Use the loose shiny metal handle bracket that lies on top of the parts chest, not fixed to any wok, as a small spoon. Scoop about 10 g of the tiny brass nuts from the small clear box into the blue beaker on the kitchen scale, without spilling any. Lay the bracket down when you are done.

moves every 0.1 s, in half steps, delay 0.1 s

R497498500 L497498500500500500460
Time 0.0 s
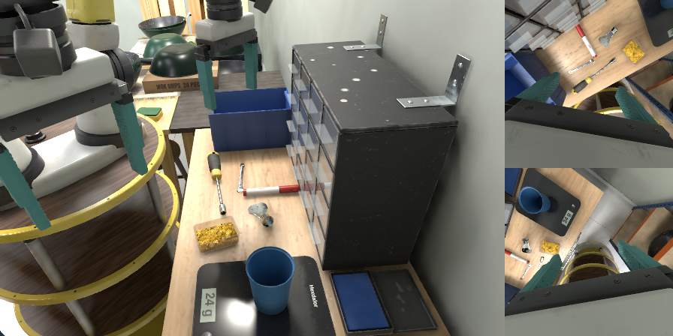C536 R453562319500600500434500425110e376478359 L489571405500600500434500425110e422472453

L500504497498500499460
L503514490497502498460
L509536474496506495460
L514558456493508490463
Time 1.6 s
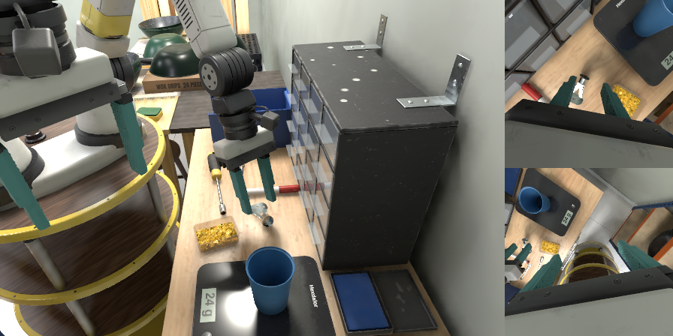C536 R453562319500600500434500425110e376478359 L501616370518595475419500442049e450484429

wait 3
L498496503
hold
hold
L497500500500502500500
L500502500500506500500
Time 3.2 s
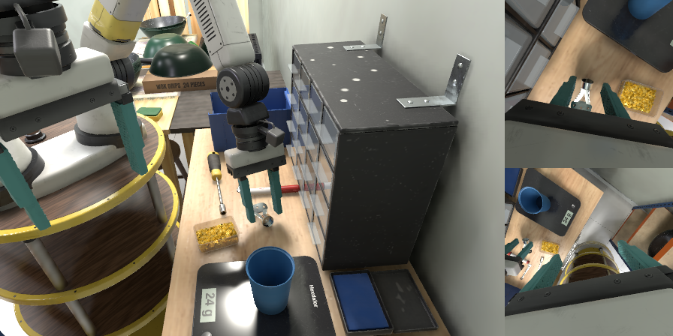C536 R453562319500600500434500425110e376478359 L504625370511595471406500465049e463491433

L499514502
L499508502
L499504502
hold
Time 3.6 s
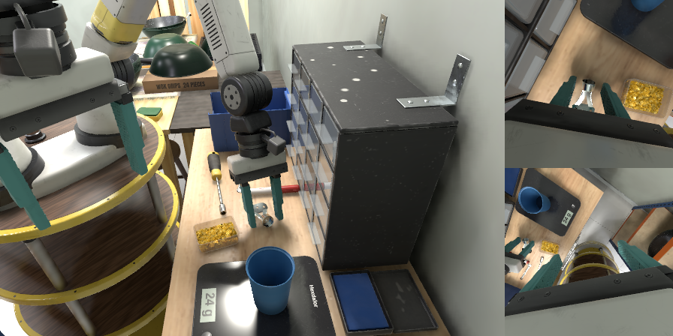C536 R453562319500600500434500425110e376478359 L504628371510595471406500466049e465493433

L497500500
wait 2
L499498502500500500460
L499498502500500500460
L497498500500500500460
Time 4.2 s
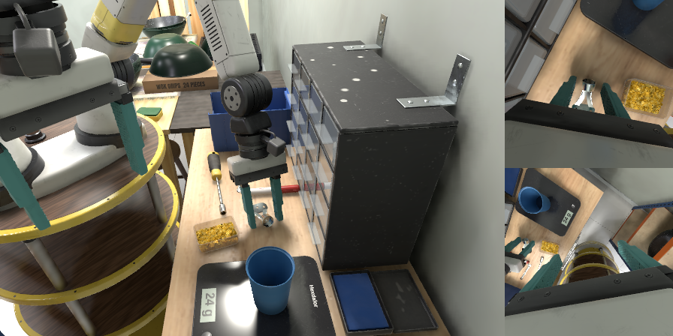C536 R453562319500600500434500425110e376478359 L504628371510595471406500466046e465493433

L497498500500500500460
L497498500500500500475
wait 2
L500494500
L500490500
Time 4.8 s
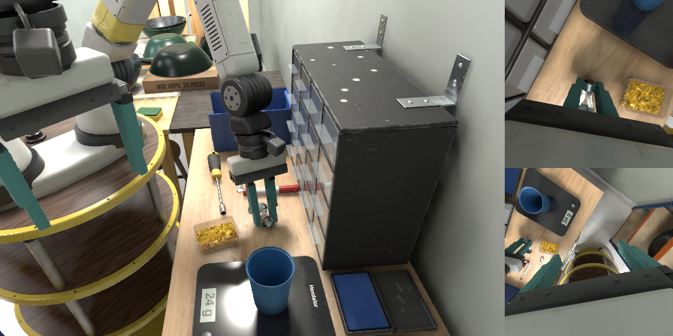C536 R453562319500600500434500425110e376478359 L504628371510595471406500466025e465492433

L497484500
L497478500498500499500
L496468499492500497500
L495464497486500495500
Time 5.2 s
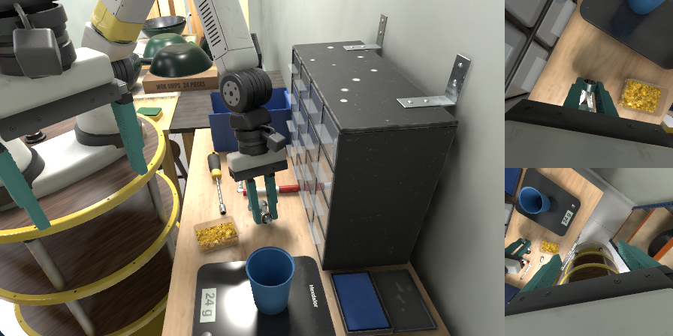C536 R453562319500600500434500425110e376478359 L504624370511595470406500466025e462490436

L493464495480498493500
L493466493474496491500
L491472491469492488500
L493476490468488487500
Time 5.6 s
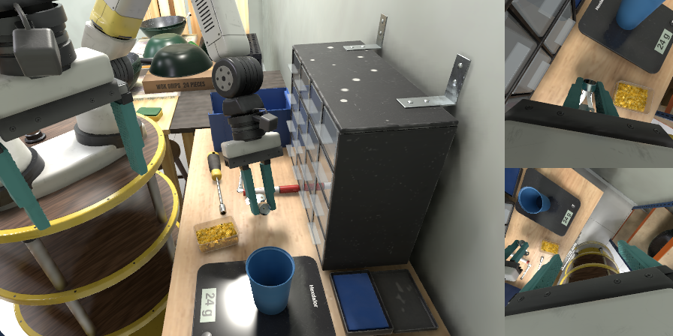C536 R453562319500600500434500425110e376478359 L503617369517588456407500464025e461488447

L493480490469482485500
L494482488470476486500
R497500500 L493486485478470489500
L494490484484464491500
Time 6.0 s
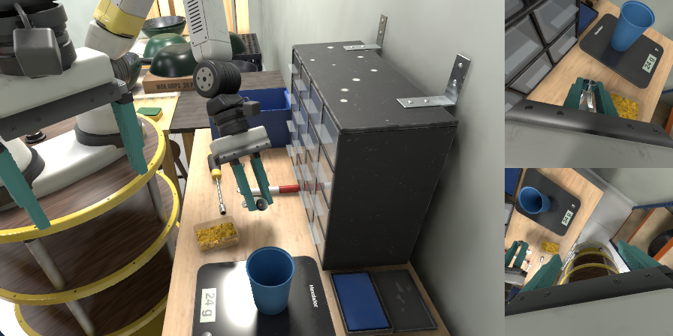C536 R453562319500600500434500425110e376478359 L502613366534574442414500450025e461489450

L494494484493460493500
L496496485498456496500
L496496488501452498500
L493498493500450500500
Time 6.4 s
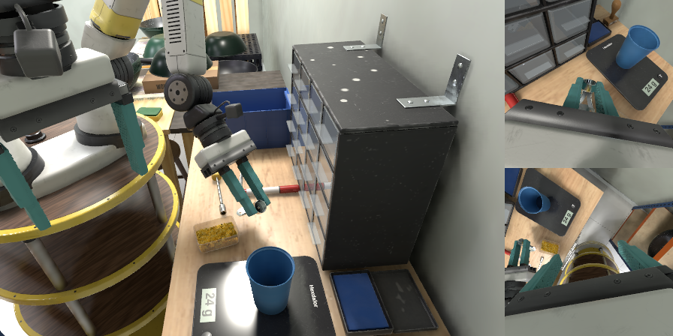C536 R453562319500600500434500425110e376478359 L501612363553569451433499426025e458487435

L489498495500448500500
L488498496500448500500e493512431
L486500500502448501500
L482500504502450501500
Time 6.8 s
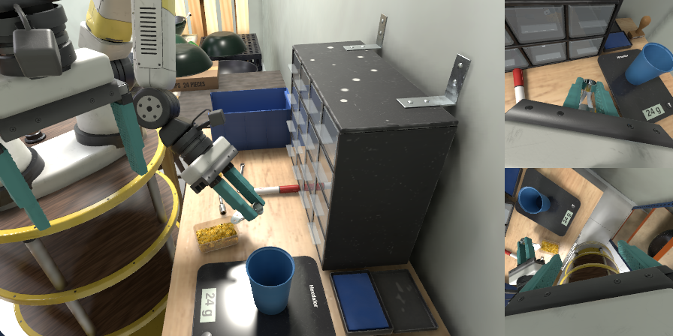C536 R453562319500600500434500425110e376478359 L499612362568569475466499406025e455489421

L478500507500452500500
L479500509500454500500
L480498510500458500500
L479498512500462500500
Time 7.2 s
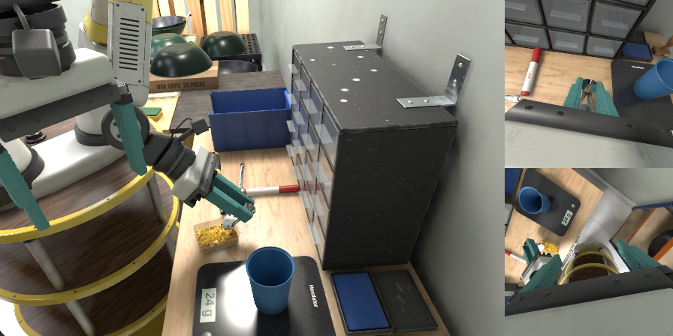C536 R453562319500600500434500425110e376478359 L495612363572570500501500400025e453492410

L482498512501468498500
L485500511501472498500
L489500509500478500500
L491500509500484500500
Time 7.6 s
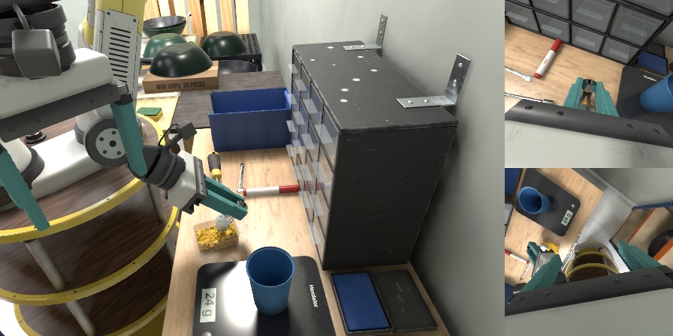C536 R453562319500600500434500425110e376478359 L492612365570569517524500403025e453494404

L495498507500490500500
L499498504500494500500
hold
hold
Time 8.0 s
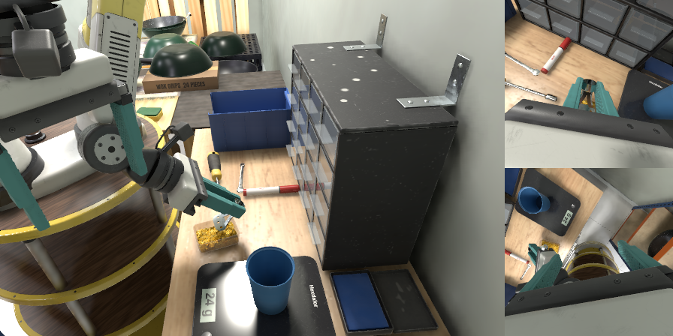C536 R453562319500600500434500425110e376478359 L491612366569569522531500405025e453495403

hold
L497498500501500496500
L497496500501500491500
L496494502506500482500
L494492501509500474500e496530450
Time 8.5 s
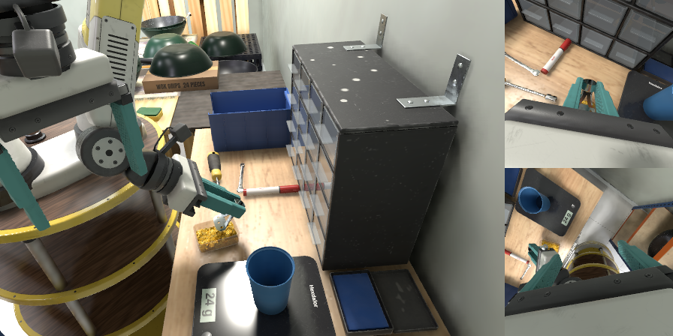C536 R453562319500600500434500425110e376478359 L491612366572566523531500405025e452497400

L491490499510500468500
L491494499511500464500
L491500499513500465500
L491504499509500470500
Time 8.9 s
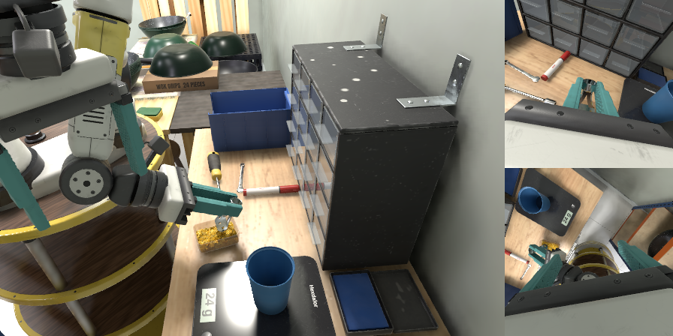C536 R453562319500600500434500425110e376478359 L490611365585545528531500405025e449506385

L493506500505500479500
L494510501504500488500
L497510500
L497510500499500502500
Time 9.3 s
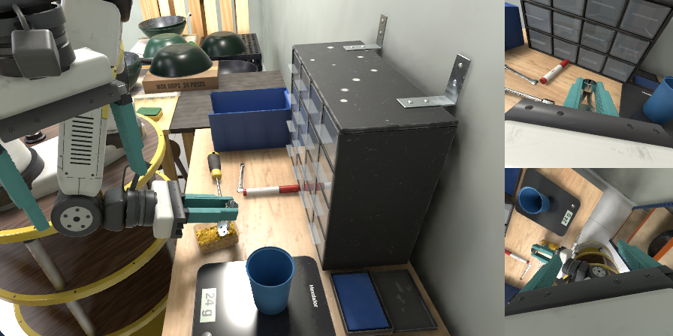C536 R453562319500600500434500425110e376478359 L488613365590531529531500405025e447513377

L493510500497500508500
L492510501497500510500
L493508500497500510500
L493510500497500510500
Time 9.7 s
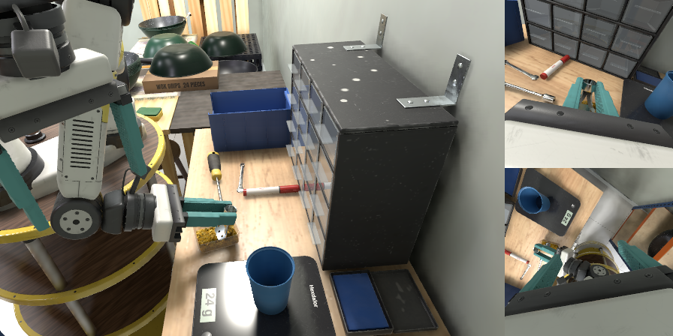C536 R453562319500600500434500425110e376478359 L487615365589536529531500405025e448511379

L493510500496500512500
L493510500494500515500
L494508501494500515500
L497508500494500515500
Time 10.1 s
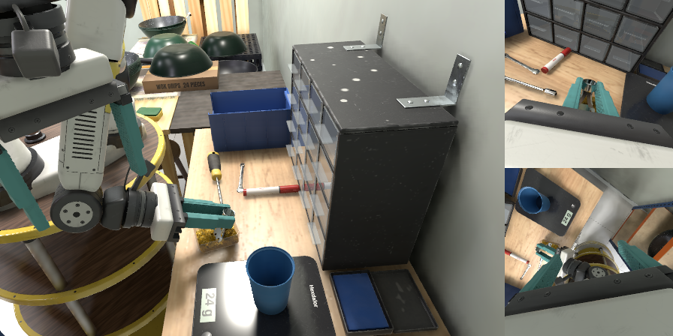C536 R453562319500600500434500425110e376478359 L486617364585546528531500405025e449509383

L497508500494500518500
L498506503494500518500
L496506502495500514500
L497504500496500512500
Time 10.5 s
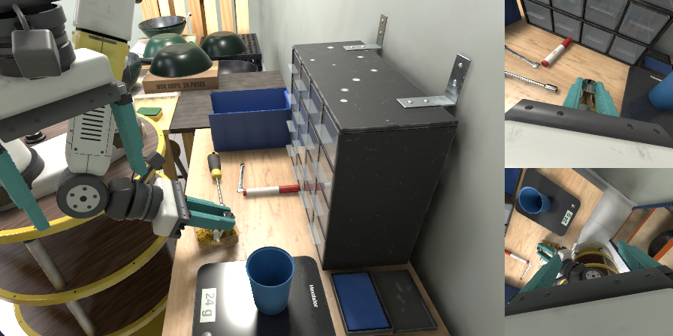C536 R453562319500600500434500425110e376478359 L486619364578557526531500405026e452505389

L497504500496500512500
L499502502495500511500
L500500503495500511500
L500498503495500514500
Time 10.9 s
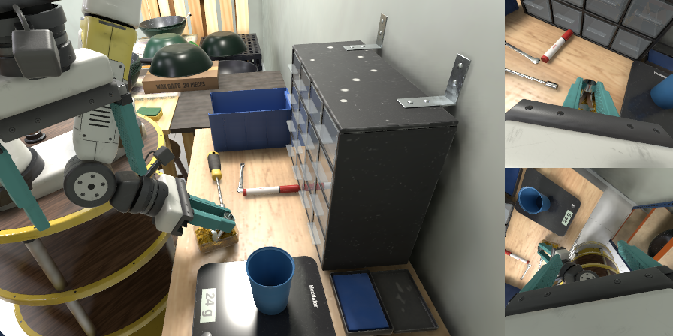C536 R453562319500600500434500425110e376478359 L486620364573564524531500405026e454502394

L502498504497500515500
L503498502495498514500
L504498498495498514500
L504498498495500514500
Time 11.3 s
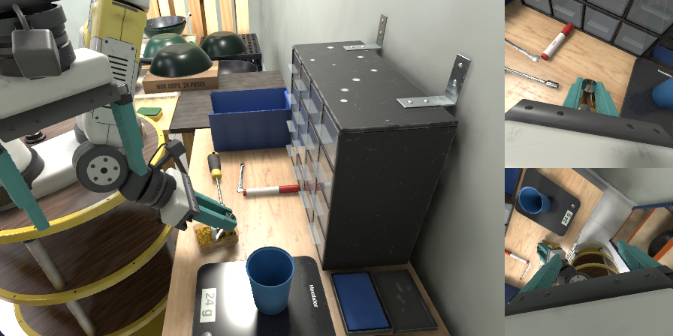C536 R453562319500600500434500425110e376478359 L487620364566572522532500405026e456499400

L502498501496502509500
L498498506
L497498510499500502500
L497496510
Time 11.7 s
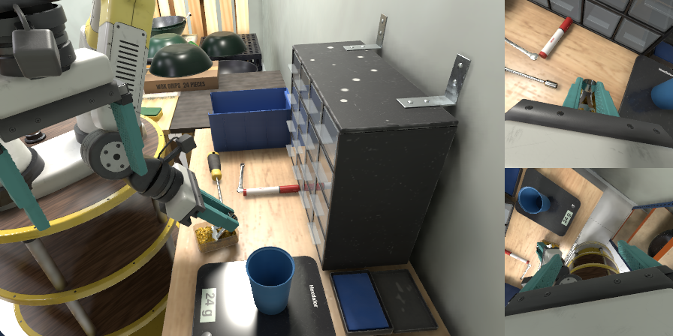C536 R453562319500600500434500425110e376478359 L487620364562576520531500405026e456497403

L502490504
L506486499
L510482500500500503500
L510478503
